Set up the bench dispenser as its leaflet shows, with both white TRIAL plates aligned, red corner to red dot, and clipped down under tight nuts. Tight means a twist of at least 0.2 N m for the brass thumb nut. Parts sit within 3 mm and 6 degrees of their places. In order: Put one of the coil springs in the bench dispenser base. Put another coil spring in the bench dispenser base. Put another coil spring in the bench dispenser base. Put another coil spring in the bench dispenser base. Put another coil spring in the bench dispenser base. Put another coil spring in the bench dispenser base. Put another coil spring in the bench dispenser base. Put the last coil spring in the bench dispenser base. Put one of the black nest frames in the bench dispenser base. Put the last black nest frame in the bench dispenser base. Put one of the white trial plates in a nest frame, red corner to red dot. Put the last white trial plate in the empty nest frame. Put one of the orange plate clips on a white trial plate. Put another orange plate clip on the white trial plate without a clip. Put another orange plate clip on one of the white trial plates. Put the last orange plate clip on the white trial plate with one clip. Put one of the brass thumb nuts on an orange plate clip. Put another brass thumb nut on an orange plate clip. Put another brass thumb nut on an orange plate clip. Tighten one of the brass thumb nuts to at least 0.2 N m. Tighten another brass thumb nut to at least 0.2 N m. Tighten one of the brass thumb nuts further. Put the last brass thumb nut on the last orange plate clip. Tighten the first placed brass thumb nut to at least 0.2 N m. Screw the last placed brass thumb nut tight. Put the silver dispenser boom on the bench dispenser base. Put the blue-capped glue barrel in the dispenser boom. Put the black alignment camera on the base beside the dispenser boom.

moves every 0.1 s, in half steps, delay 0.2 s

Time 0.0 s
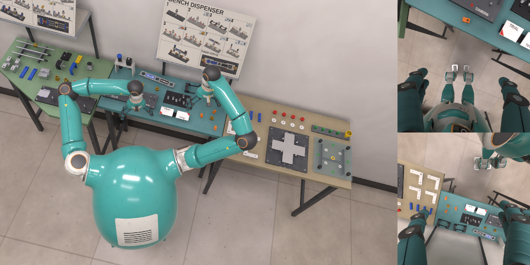C560 R556821458500600501401501484126t500425646i512574647m488574647e596794403 L477869467499600500599501516126t500575645i512426647m488426647e404823461

hold
B502502497
B507507490
B515513480
B522520470
B528525462
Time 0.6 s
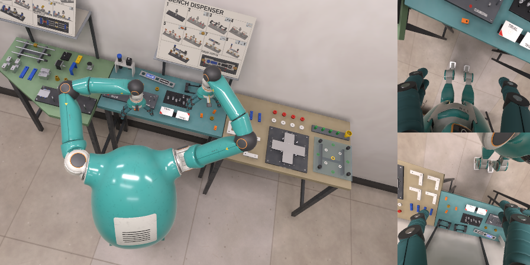C560 R556821458500600501401500486126t500425646i512574647m488574647e595794403 L477869468499600501599501514126t500575645i512426647m488426647e403823463

B532528456
B535530452
B536532450
B536531451
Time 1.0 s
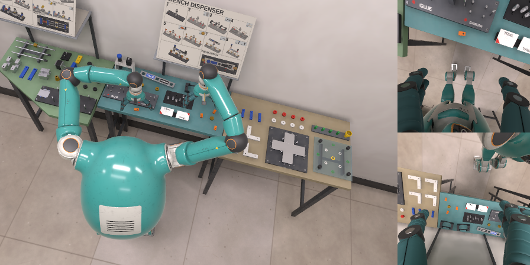C560 R552821460500600501400500499126t500425646i512574647m488574647e586794400 L475869480499600500600501502126t500575645i512426647m488426647e402822481

B534530453
B530526458
B525522465
B519517473
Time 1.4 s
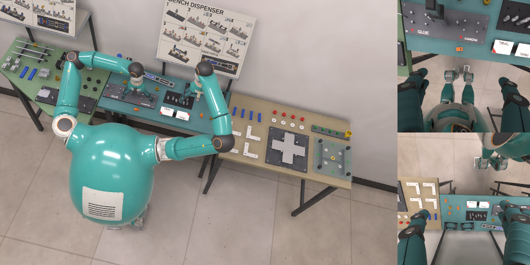C560 R548821463501600501401501515126t500425646i512574647m488574647e570794398 L475869495500600500599501486126t500575645i512426647m488426647e404823512

B512511483
B505505493
hold
hold
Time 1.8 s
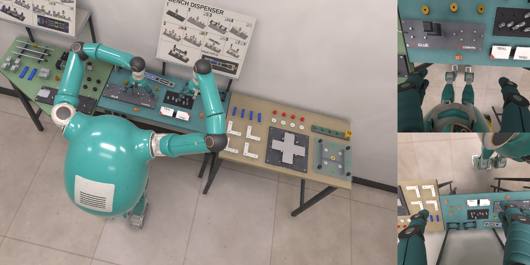C560 R547821464501600501402501521126t500425646i512574647m488574647e566794398 L476869501500600500598500480126t500575645i512426647m488426647e406823521

hold
hold
R499504501t500503500i500497500m500497500e507506504
R500506500t500512500i500489500m500489500e513510506
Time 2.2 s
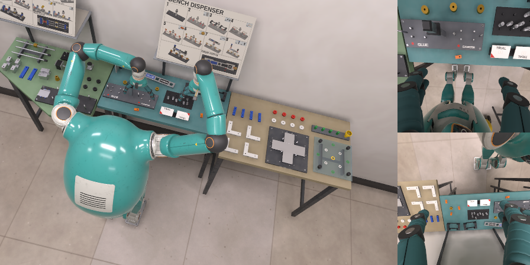C560 R547821464501600501402500520126t500425646i512574647m488574647e565794398 L476869500499600501598501480126t500575645i512426647m488426647e406823521

R501506499i500488500m500488500e510508504
Rt500510499i500489499m500489499
Rt500507499i500490499m500490499
Rt500506500i500489500m500489500
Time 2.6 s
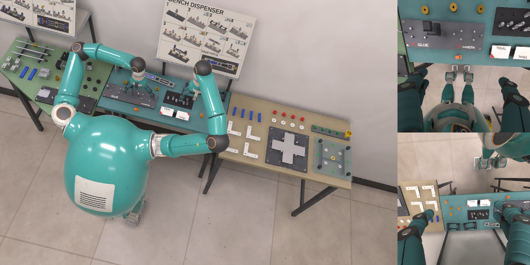C560 R547822464501600501402500520109t500436646i512562647m488562647e567796399 L476869500499600501598501480126t500575645i512426647m488426647e406823521

Rt500506500i500488500m500488500
Rt500506500i500487500m500487500
Rt500508500i500488500m500488500
R501502501t500508500i500488500m500488500
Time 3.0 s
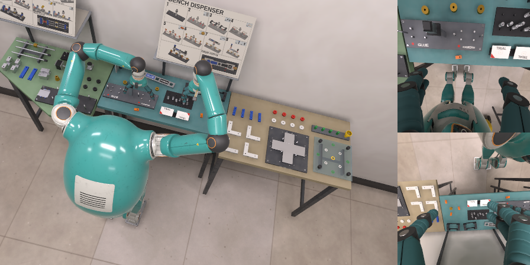C560 R547822464501600501402500520088t500444646i512549647m488549647e567796399 L476869500500600501598501480126t500575645i512426647m488426647e406823521

R506508502500496500500t500509500i500488500m500488500
R515520508500492503500t500509500i500488500m500488500
R522534511500486506500t500509500i500488500m500488500e526526504
R526550515500480506500t500509500i500488500m500488500e532534507
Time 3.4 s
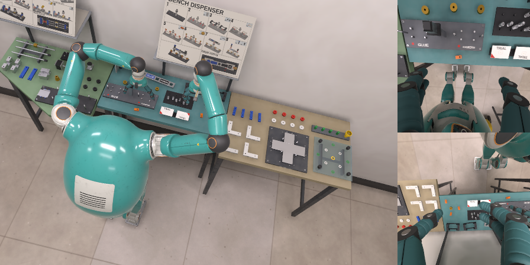C560 R548823464500600501402500518064t500454646i512535647m488535647e568796399 L476869500500600501598501480126t500575645i512426647m488426647e406823521

R528564520500474506500t500512500i500488500m500488500e542544513
R524578527500466506500t500512500i500493500m500493500e547552523
R516590533499456504500t500512500i500495500m500495500e549558532
R504598538500448503500t500512500i500496500m500496500e548564542
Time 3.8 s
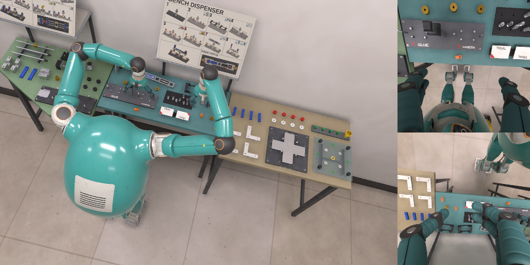C560 R554835468496600500400496501038t500466646i512521647m488521647e575804401 L476869500500600501598500480126t500575645i512426647m488426647e406823521

R488602540502442504500t500509500i500499500m500499500e543566551
R469604542502436504500t500508498i500492498m500492498e538564563
R453600541501430501500t500504500i500499500m500499500
R440594538504426498500t500506498i500495499m500495499e519550578
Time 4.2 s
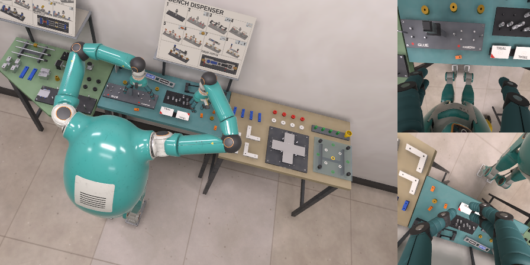C560 R553858477492600498408492461021t500479646i512517647m488517647e586818410 L476869500500600501598501480126t500575645i512426647m488426647e406823521

R434586530506424500500t500513495i500491497m500491497e509546577
R428572521507424498500t500500501i500502501m500502501e500536578
R429566514505428497500t500497502e493526577
R431554508505434497500e487514572
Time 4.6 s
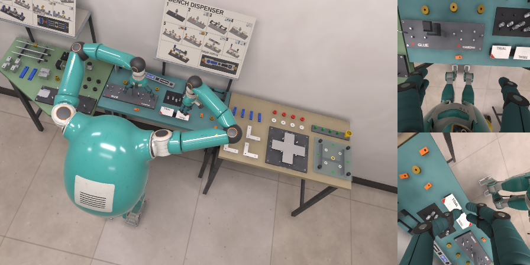C560 R540878484495600497445494417004t500489642i512510645m488510645e591830428 L476869500499600501598501480126t500575645i512426647m488426647e406823521

R439544502504442498500e485512562
R450534499504450498500i500501500m500501500e486506549
R463524497504462498500e489506536
R476514497504474498500e493504523
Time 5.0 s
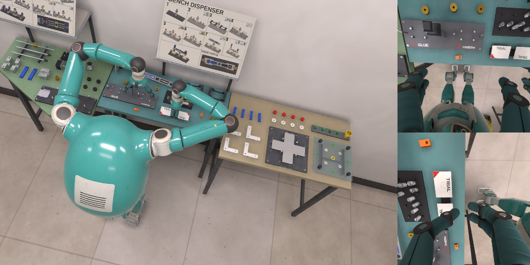C560 R525889486499600498490498400015t500484645i512516647m488516647e588834444 L476869500499600500598501480126t500575645i512426647m488426647e406823521

R486508498501486499500e494500516
R496504499500496500500
hold
R500500500
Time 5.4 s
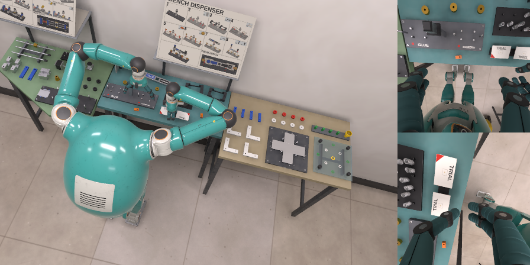C560 R520892486501600500508500400015t500483645i512516647m488516647e586835451 L476869500499600501598501480126t500575645i512426647m488426647e406823521

hold
R499500504 L494500500500498500500
R500504518 L483502501500494500500
R497512540 L466504502500488500500
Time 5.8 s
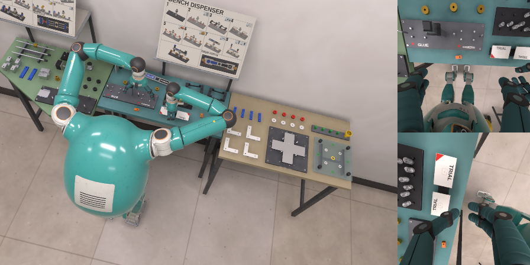C560 R520892486500600500507500400015t500483645i512516647m488516647e586835451 L476869500499600501598501480126t500575645i512426647m488426647e406822521

R492520573500502500500 L449504503500482500500
R488526601 L441506504500478500500t500499500i500501500m500501500
R487532617501502501500 L445506505500480500500t500493503i500505502m500505502
R489532615501504501500e457526566 L455504503500484500500t500495500i500505500m500505500
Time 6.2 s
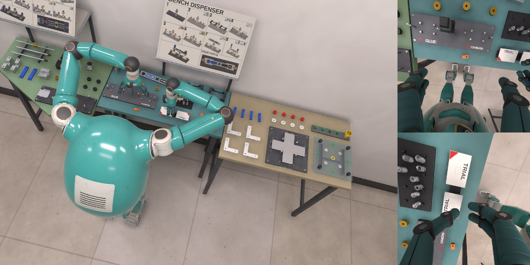C560 R519896498500600500507500400015t500483645i512516647m488516647e584838457 L468870501500600501600500491126t500575645i512426647m488426647e399823521

R490528598 L459502501499484501500t500493502i500505502m500505502
R492520581 L458504503499484501500t500503498i500498499m500498499
R493514556 L456504504500486500500t500499499i500502499m500502499
R496508534 L458504503500486500500i500502499m500502499
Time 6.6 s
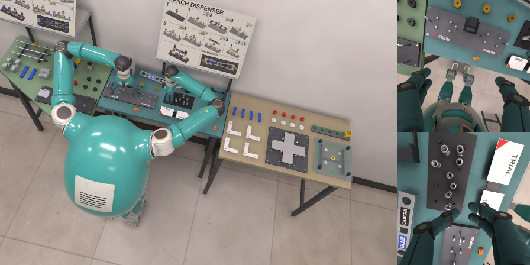C560 R517902521500600499505499400015t500483645i512516647m488516647e575845472 L457871501499600500600501505120t500568647i512431648m488431648e388823521

R498504520503502500500 L458504503500484500500t500496499i500503499m500503499
R499502510 L458504503500484500500t500496499i500504499m500504499
R500502506 L458504503499484501500i500504500m500504500e454494483
L458504503499484501500t500497500i500505500m500505500
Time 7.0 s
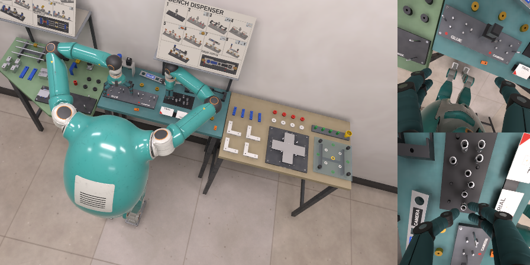C560 R517904528500600500504500400015t500483645i512516647m488516647e571847477 L448872502500600501599500516116t500567646i512434647m488434647e377824519

L458504503500484500500t500497500i500505500m500505500
L463504502500488500500t500497500i500505500m500505500
L480502501500494500500t500497500
R500500500 L494500500t500497500
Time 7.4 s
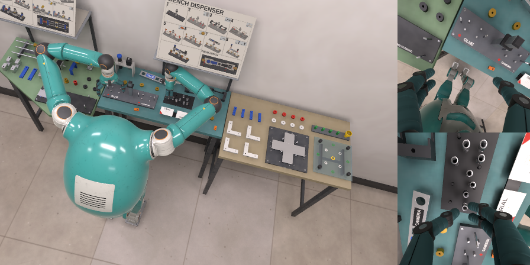C560 R517904529500600501504501400015t500483645i512516647m488516647e571847477 L438873503500600500596500528106t500563645i512440647m488440647e367824515

Lt500499501i500503501m500503501
Lt500501500i500501500m500501500
R499504501 L494500500500498500500t500499500i500501500m500501500
R496516502499498499500 L479502503500492500500t500495500i500503500m500503500
R496528502 L463504502500486500500t500495500i500504500m500504500
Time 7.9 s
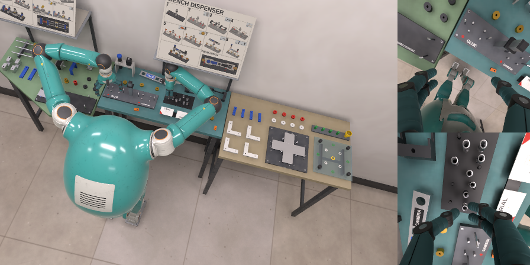C560 R517904529500600501504501400015t500483645i512516647m488516647e571847477 L437873503500600500596500529101t500561646i512443647m488443647e364824514

R497530500499498499500 L456504501500484500500t500496500i500504500m500504500
R499524499t500505500i500495500m500495500 L458504503500484500500t500497500i500504500m500504500
L458504503500484500500t500497500i500504500m500504500
Ri500495500m500495500 L458504503500486500500t500497500i500504500m500504500
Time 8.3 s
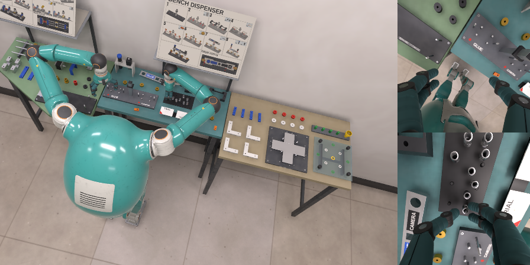C560 R516909529501600500505500400015t500483645i512516647m488516647e570850478 L430874503500600500593500538093t500556646i512446647m488446647e356824510

R500500500t500505500i500494500m500494500 L458504503499486501500t500497500i500504500m500504500
Ri500494500m500495500 L458504503499484501500t500497500i500505500m500505500
Rt500499500i500494500m500494500 L456504504501484501500t500497500i500505500m500505500
R500498500t500502499i500498499m500497499 L458504503501484501500t500491500i500505500m500505500
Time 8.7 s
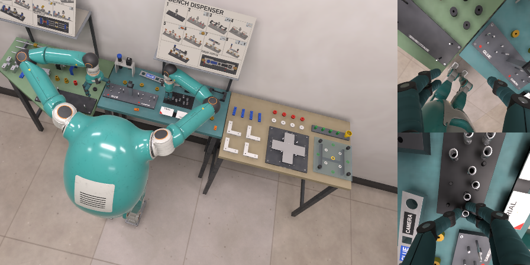C560 R516910529501600500505500400005t500488645i512511647m488510647e570850478 L421875504500600500588500548085t500553646i512450647m488450647e346825503

R500488500t500506497i500497497m500496497 L458504503500484500500t500496500i500505500m500505500
R493480502500502500500t500508497i500498498m500498498 L458504503500486500500t500492500i500505500m500505500
R472478507500510500500t500508497i500496498m500496498 L458504503500486500500t500499500i500505500m500505500
R447480515500522500500t500506498 L458504503500484500500t500493500i500505500m500505500
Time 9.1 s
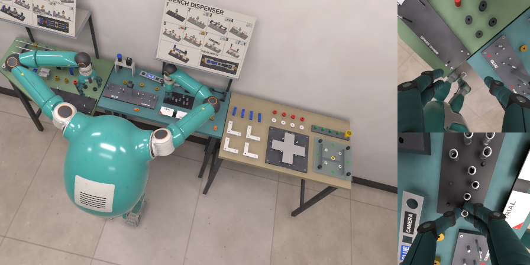C560 R516909529501600500505500400002t500488646i512508647m488508647e570850478 L411876505500600500581500559073t500546646i512456647m488456647e338826494

R419478519500532500500 L456504504500484500500t500496500i500504500m500504500
R409480515500538500500t500503499i500496499m500497499 L456504504499484501500t500495500i500505500m500505500
R418482499501538499500 L458504503499484501500t500495500i500505500m500505500
R441488482501532499500 L458504503500484500500t500495500i500505500m500505500
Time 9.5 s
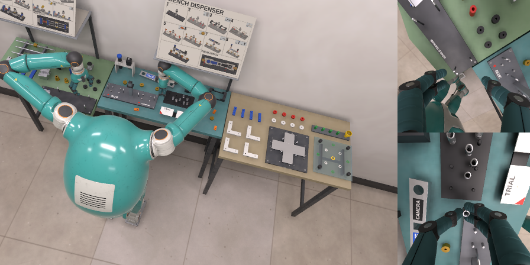C560 R505905532500600500490500400000t500491645i512508646m488508646e563849485 L402876505500600500574499568062t500541646i512462647m488462647e330826484

R470494473500520500500 L458504503500486500500t500495500i500504500m500504500
R491498476499512501500 L458502503501486501500t500495500i500505500m500505500
R500502484 L458502503501484501500t500495500i500505500m500505500
R501502490500502500500 L458504503500484500500t500495500i500505500m500505500
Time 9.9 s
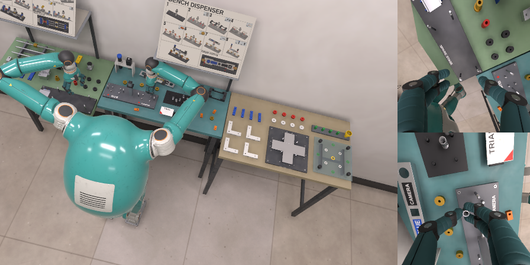C560 R492902529501600500468500405001t500490645i512508647m488508646e555848490 L392877506500600500565500576052t500535646i512467647m488467647e326825473

L458504503500484500500t500495500i500505500m500505500
R501500499 L456504504500484500500t500496499i500503499m500503499
L458504503500486500500t500499500i500501500m500501500e491504462
L463504502500488500500t500498500i500501500m500501500
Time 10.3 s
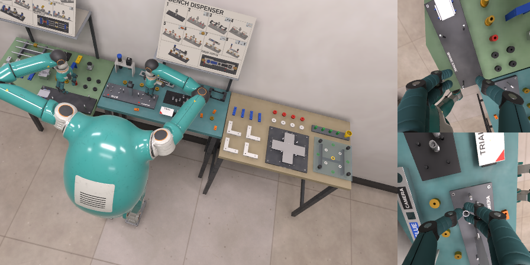C560 R492902527501600500465500406001t500490645i512508647m488508646e556848489 L383878507500600500555500583040t500530646i512472647m488472647e323824463

L480502501500492500500t500496499i500503499m500503499
Lt500496500i500503500m500503500
L500500500t500497500
Lt500500501i500500501m500500501
